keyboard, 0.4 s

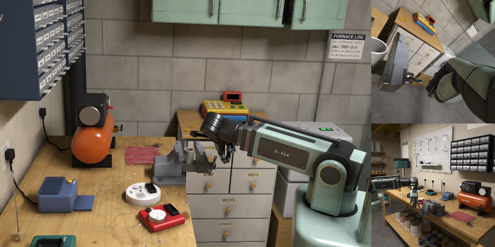R 183 635 1408, 19 98 9, 39 -16 91, 0, tips 15 42 123, 24 50 126, 6 50 125, -10 42 60. Camera 738, 2 33 94, 100 -5 0

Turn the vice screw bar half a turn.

> a27 f11 w5 i12 q3 l2 ring 0 0 1
